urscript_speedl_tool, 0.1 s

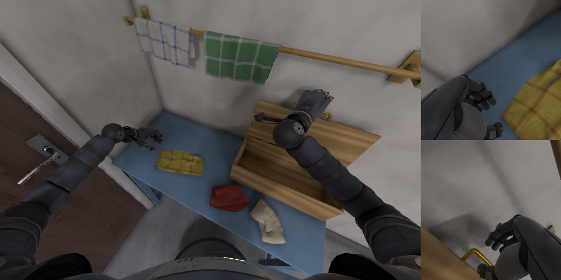R 342 360 423, 63 63 45, 31 -74 60, 31, tips 16 22 125, 21 68 125, 4 68 125, -13 68 122, -28 70 109. L -261 617 450, 10 99 0, -45 5 -89, 30, tips 15 -24 124, 21 -69 125, 4 -69 125, -13 -70 122, -28 -71 109. Base. Head 0 52. Camera 720, 0 79 61, 100 0 0

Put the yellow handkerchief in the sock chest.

speedl(in_tool([-0.001, -0.002, -0.008, 0.00, 0.00, 0.00]), a=5) # right
rq_move(178) # right
set_thumb([0.004, -0.025, 0.001]) # right
set_index([0.000, 0.025, 0.000]) # right
set_middle([0.000, 0.025, 0.000]) # right
set_ring([0.000, 0.024, 0.000]) # right
set_little([0.001, 0.027, -0.001]) # right
speedl(in_tool([0.000, 0.000, 0.000, 0.00, 0.00, 0.00]), a=5) # left
rq_move(176) # left
set_thumb([0.000, 0.000, 0.000]) # left
set_index([0.000, 0.000, 0.000]) # left
set_middle([0.000, 0.000, 0.000]) # left
set_ring([0.000, 0.000, 0.000]) # left
set_little([0.000, 0.000, 0.000]) # left
set_base([0.000, 0.000, 0.00])
set_head([0.00, 0.00])
